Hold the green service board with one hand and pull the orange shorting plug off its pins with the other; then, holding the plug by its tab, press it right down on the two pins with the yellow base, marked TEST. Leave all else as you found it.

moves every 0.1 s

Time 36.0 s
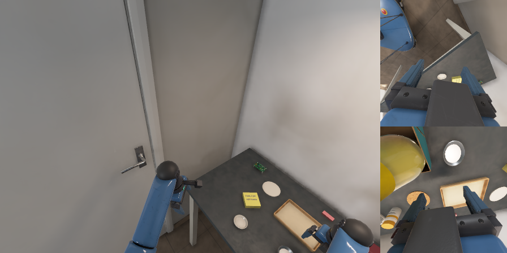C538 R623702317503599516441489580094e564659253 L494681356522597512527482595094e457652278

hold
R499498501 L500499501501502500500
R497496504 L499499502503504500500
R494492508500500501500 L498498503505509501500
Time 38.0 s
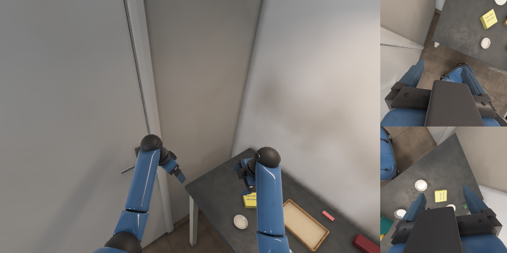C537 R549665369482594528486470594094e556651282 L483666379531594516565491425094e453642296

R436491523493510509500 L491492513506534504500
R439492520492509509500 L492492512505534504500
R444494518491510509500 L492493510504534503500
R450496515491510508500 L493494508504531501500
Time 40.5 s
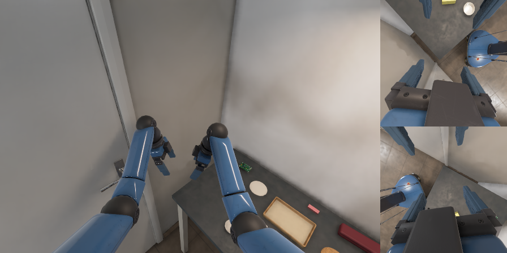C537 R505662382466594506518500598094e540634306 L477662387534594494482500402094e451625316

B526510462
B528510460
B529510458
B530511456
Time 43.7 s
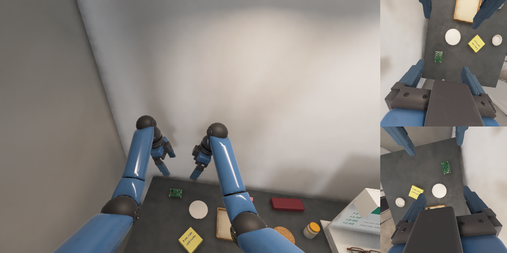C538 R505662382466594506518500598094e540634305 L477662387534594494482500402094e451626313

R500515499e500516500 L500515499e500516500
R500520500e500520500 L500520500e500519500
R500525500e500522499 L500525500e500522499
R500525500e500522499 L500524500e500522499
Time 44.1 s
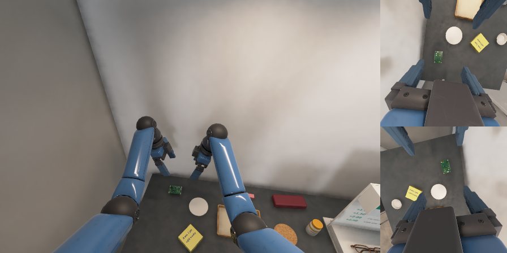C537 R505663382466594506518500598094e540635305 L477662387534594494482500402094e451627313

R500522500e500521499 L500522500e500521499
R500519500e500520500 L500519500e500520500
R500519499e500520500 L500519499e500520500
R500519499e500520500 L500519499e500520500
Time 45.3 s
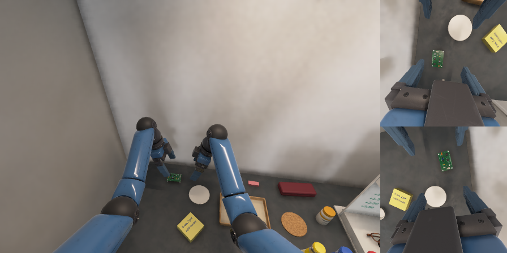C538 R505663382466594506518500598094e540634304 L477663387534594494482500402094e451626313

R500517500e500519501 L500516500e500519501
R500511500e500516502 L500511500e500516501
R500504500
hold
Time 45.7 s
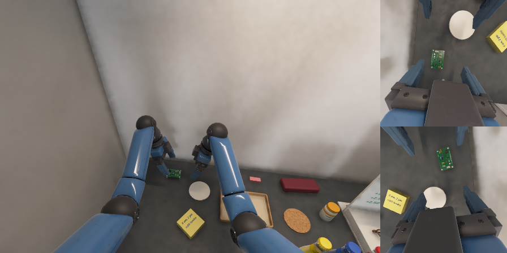C538 R505661382466594506518500598094e540633305 L477661387534594494482500402094e451625313

L500500499
hold
hold
R496503501500500501488 L500502501500498498488
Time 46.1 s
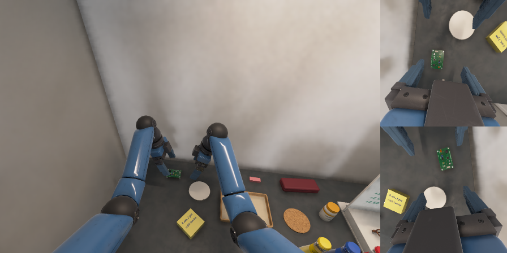C537 R505662382466594506518500598094e540633305 L477662387534594494482500402094e451626314

R491507504500499501476 L499504502500496495476
R485511507500498502500 L497507502500495491500
R479514509501498503500 L496510503500493487500
R477516510501498503500 L496511503500492486500
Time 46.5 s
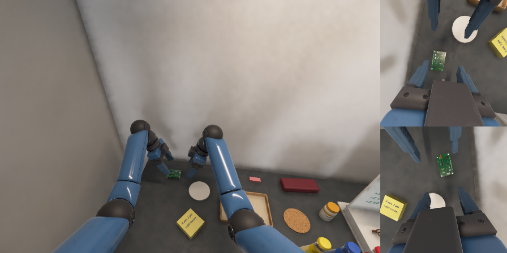C538 R499666385463593505515500599070e538632306 L476665388546589497490501400070e447628312

R478516510500498503500 L495510504500492486500
R479516510500498503500 L496510504499493486500
R481513509501498503500 L497508503499494488500
R486509506 L497506502499495491500
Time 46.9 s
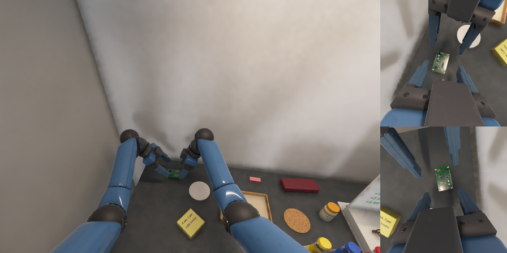C538 R490673390459591504512501599070e534626310 L475669390563578501501501400070e442630309

R492506504501499501500 L498504501500497495500
L499501500500498498500
R499500500
hold
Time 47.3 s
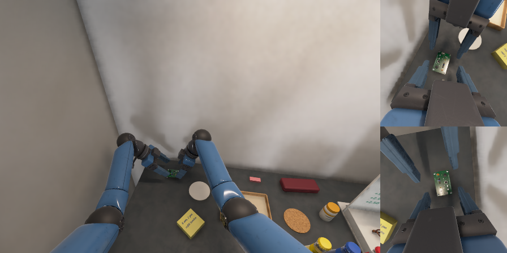C538 R487675391458591504511500599070e533625311 L474670390567574503505500400070e440631309

hold
R499504500500500500493 L501503500500501500460
R499509500500500500492 L502505500500501500460
R499513500 L503506500500500500460
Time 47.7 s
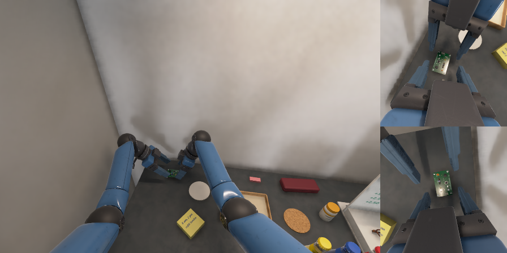C538 R487677391458591504511500599070e533625311 L474671390567574503504500400064e441631309

R499515500 L504507500500500500460
R499512500 L503506500500500500463
R499508499 L502504500
R500504499
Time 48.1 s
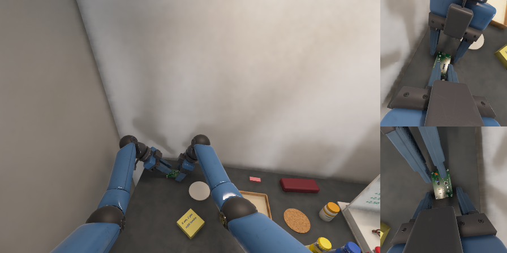C538 R487682391458591504511500599062e533624311 L476673391567574503504500400017e441631309

hold
hold
R500500500500500500460
R500500500500500500460
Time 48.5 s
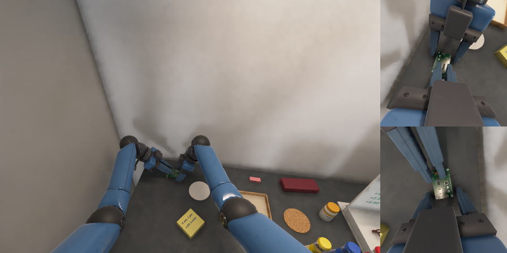C538 R487683391458591504511500599060e533625311 L476674391567574503504500400013e441631309

R500499500500500500460
R500499500500500500460
R500500500500500500490
R500500500500500500490
R500500500500500500490
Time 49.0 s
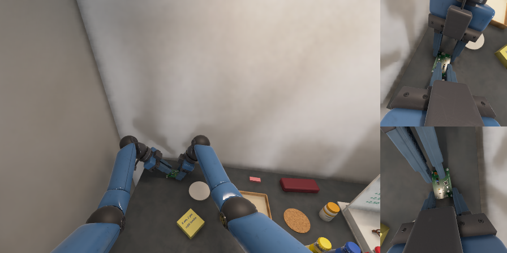C538 R487683391458591504511500599044e533624311 L476674391567574503504500400013e441631309

hold
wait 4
L500502500
L501505499
L501506499
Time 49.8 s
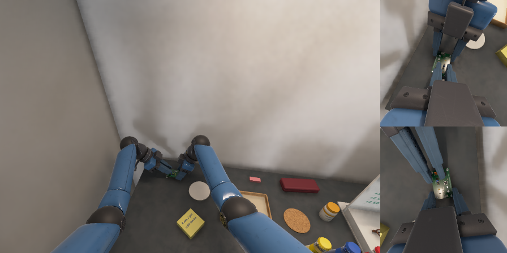C538 R487683391458591504511500599044e533624312 L476675390567574503504500400013e441631309

L501506500
L500504500
L500503500
hold
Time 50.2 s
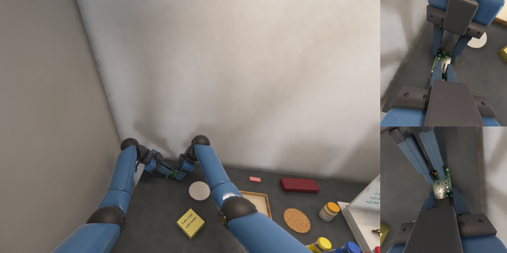C538 R487683391458591504511500599044e533624312 L476677390567574503504500400013e441631309

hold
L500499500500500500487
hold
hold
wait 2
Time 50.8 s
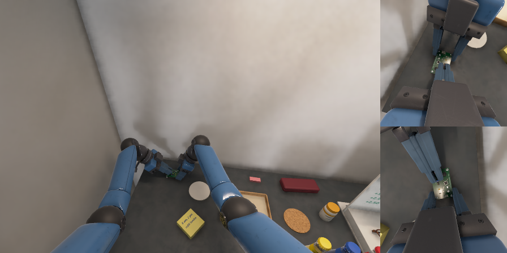C538 R487683391458591504511500599044e533624312 L476677391567574503504500400004e441631309

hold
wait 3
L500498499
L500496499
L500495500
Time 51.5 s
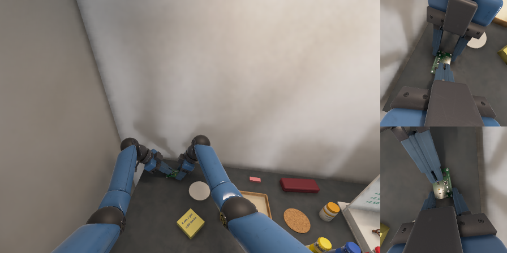C538 R486683391458591504511500599044e533624311 L476677390567575503504500400004e441631309

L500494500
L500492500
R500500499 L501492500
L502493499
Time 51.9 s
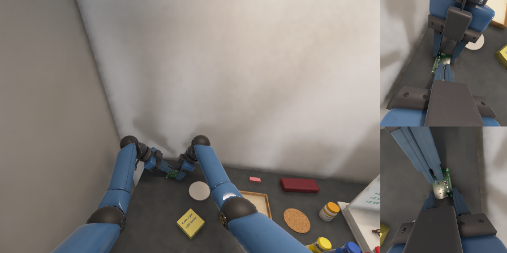C538 R487683391458591504511500599044e533624311 L476674391567574503504500400005e441631309

L507495499
L511497499
L512498499
L512499498
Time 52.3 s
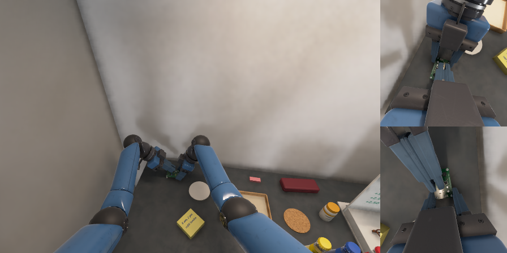C538 R487683391458591504511500599044e533624311 L480672390567574503504500400004e443631309

L512501498
L512503499
L508504499
L504504499
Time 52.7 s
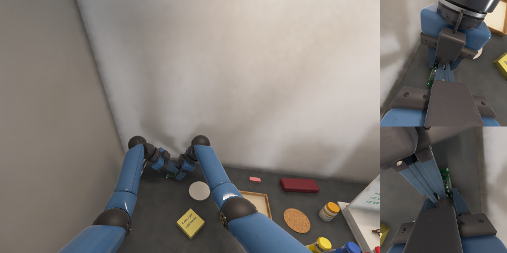C538 R487683391458591504511500599044e533624311 L485674389567574503504500400004e445632308

L501503500
L500503500
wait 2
L500500500
hold
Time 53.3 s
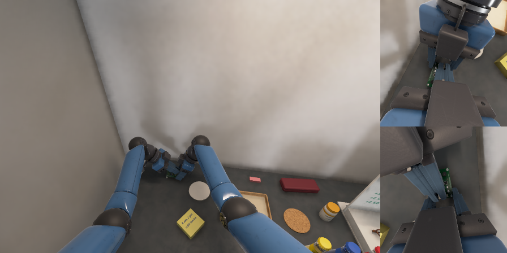C538 R487683391458591504511500599044e533624311 L485675389567574503504500400004e445632308

hold
L500500500
L500501499
L500502499
L500503500
L500503500
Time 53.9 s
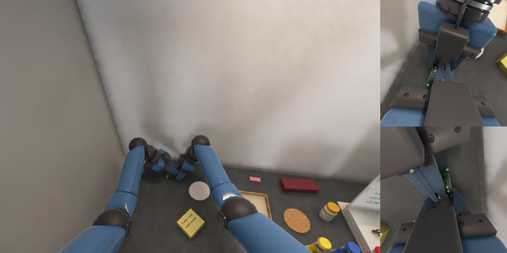C538 R487683391458591504511500599044e533624311 L485676389567574503504500400004e445632308

L500503500
L500503500
hold
hold
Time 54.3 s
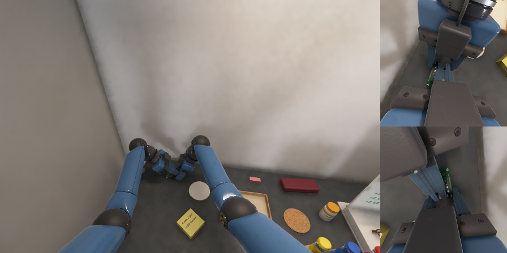C537 R487683391458591504511500599044e533624312 L485676390567574503504500400004e445632308

L500503500
L500504500
L500504500
L500504500
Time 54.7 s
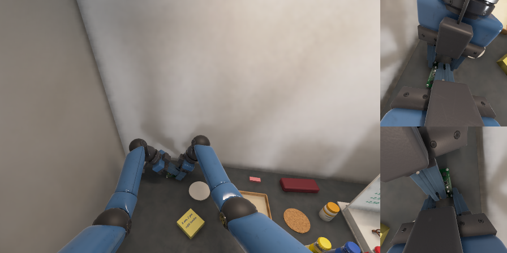C537 R487683391458591505511500599044e533624312 L485677390567574503504500400004e445632308

hold
hold
L500502500
R500500500500500500520 L500501500
hold
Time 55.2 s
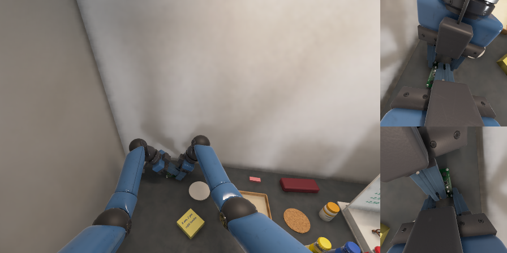C537 R487683391458591505511500599044e533624311 L485677390567574503504500400004e445632308

hold
hold
hold
hold
L500501499500500500510
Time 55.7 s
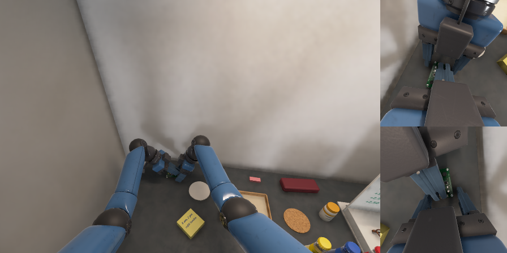C537 R487683391458591505511500599064e533625311 L485677390567574503504500400004e445632308

hold
hold
hold
R500498500 L500499500
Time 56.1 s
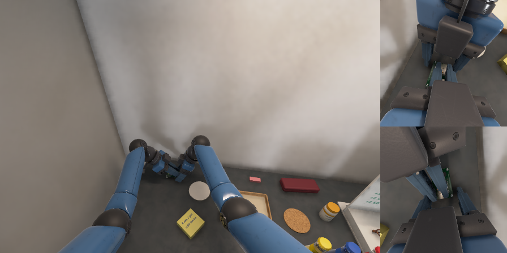C538 R487683391458591505511500599064e533625311 L485678389567574503504500400014e445632308

R502494499 L498495500
R504489499 L494489499500500501500
R507481499 L488483499500500506500
R509473499 L483478499500500511540
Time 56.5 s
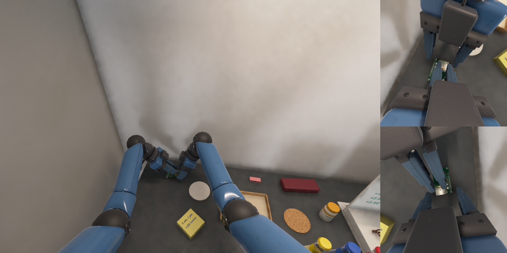C538 R489676390458591505511500599064e534626310 L481672389562578503504500400014e445633308

R510470499 L481475499499500513540
R510471499 L481476499499500514540
R508477499 L485481499499500511540
R505484499 L490486499499500507531
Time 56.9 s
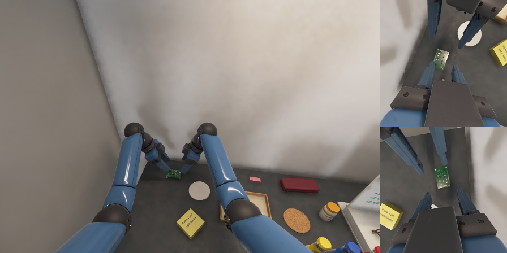C538 R493665390458591505511500599064e536626311 L474663389548588502505500400051e445630310

R502492500 L494493500500500504500
hold
hold
hold
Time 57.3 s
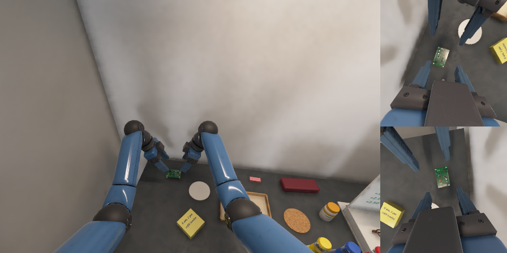C538 R493664390458591505511500599064e536626311 L473662389545589503505500400060e445630310

hold
hold
hold
hold
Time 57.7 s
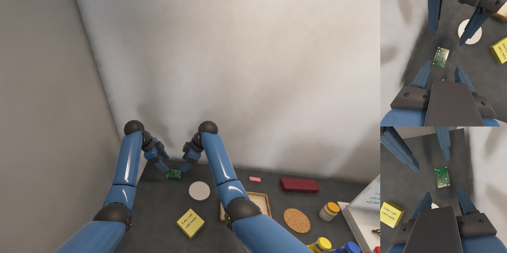C538 R493664390458591505511500599064e536626311 L473662389545589502505500400060e445630310

hold
hold
hold
hold
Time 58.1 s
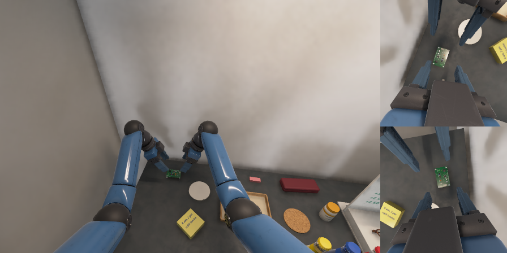C538 R493664390458591505511500599064e536626311 L473662389545589503505500400060e445630310

done
